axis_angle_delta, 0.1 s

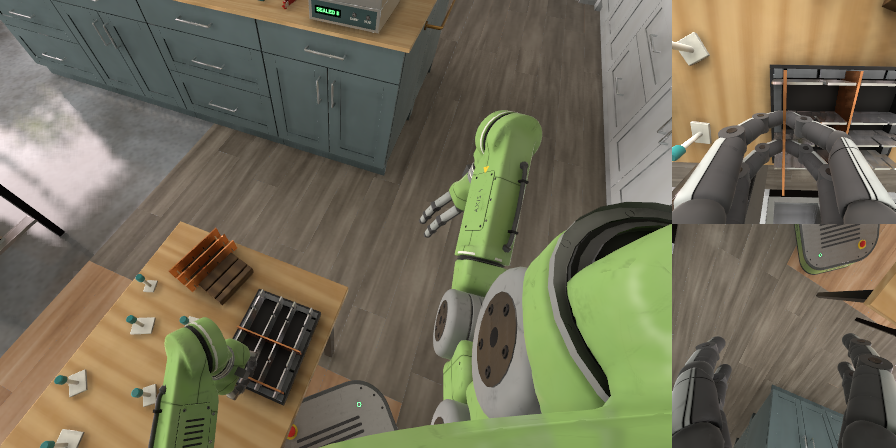R 384 -414 973, 0 0 -100, 19 98 0, 126, tips 18 -74 147, 18 74 147, -18 74 147, -18 -74 147. L 260 139 834, 1 -1 -100, 76 -65 1, 0, tips 19 6 146, 18 -6 146, -18 -6 146, -18 7 146. Base. Camera 97 -23 1593, 51 -17 -84, -32 -95 0

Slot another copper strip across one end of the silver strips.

right position: 0.0 0.0 0.0
left position: 0.1 0.0 -0.8; rotation: -0.30 -0.95 0.08 0.5; gripper: 0.0; thumb: 0.0 -2.5 -1.5; index: 0.0 3.6 -2.5; middle: 0.0 3.3 -2.3; ring: 0.0 -3.4 -2.3
base: 0.0 0.0 0.0
